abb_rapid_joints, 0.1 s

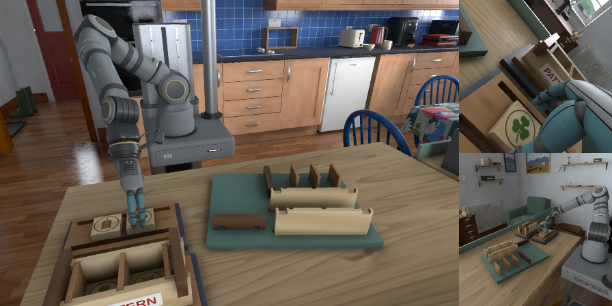R joints 83 49 73 116 -80 27 35, 499 -127 66, 0 -2 -100, 100 2 0, 68, tips 12 -1 105, 18 79 106, 3 79 106. Torso joints 524. Base. Camera 1011 -69 444, -86 24 -45, 27 96 0
MoveAbsJ [82.9,48.9,73.1,116.4,-80.2,27.1,34.8], vmax, fine, tool0;
g_MoveTo 68.0;
Set_thumb [12.4,-1.1,104.7];
Set_index [17.9,79.4,105.6];
Set_middle [3.3,79.5,105.7];
Set_torso [523.5];
Set_base [0.0,0.0,0.0];

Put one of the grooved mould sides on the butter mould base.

MoveAbsJ [83.1,49.0,73.4,116.3,-80.0,27.4,34.4], vmax, fine, tool0;
g_MoveTo 68.7;
Set_thumb [12.5,-1.5,104.6];
Set_index [17.8,79.1,105.5];
Set_middle [3.3,79.6,105.7];
Set_base [0.0,0.1,0.0];
